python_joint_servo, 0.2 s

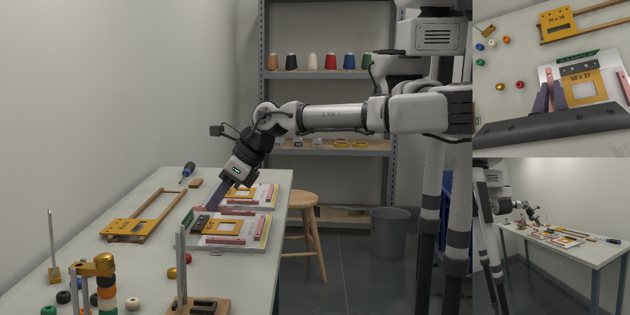R joints -105 92 95 130 109 54 -31, 648 238 93, 56 0 -83, 0 -100 0, 11. Torso joints 672. Base. Camera 439 1296 425, 14 -97 -21, -99 -15 -1
arm.servo_j([-1.827, 1.611, 1.664, 2.263, 1.900, 0.941, -0.543])
arm.gripper.move(0.011)
torso.move(0.672)
base.move(0.000, 0.000, 0.000)

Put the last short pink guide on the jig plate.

arm.servo_j([-1.826, 1.612, 1.664, 2.265, 1.901, 0.942, -0.545])
arm.gripper.move(0.000)
base.move(-0.002, -0.032, 0.002)
